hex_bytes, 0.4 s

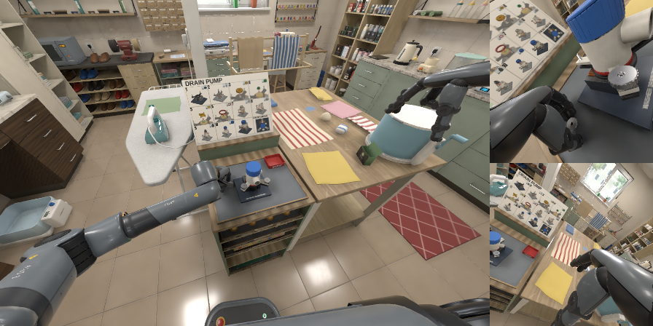R 392 201 336, 0 100 0, -11 0 99, 96, tips 17 -13 122, 29 106 123, 6 107 125, -13 40 67. L -93 594 445, 0 100 0, -23 0 -97, 36, tips 17 -21 124, 26 -74 125, 6 -71 124, -13 -41 65. Base. Head -6 46. Camera 619, 0 71 70, 100 0 0

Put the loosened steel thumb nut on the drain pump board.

8008008008008008000008008008008008008008008008008008008008058007A0800800800B1080E7A38017FA8277FE80080E801800800800800800800800800
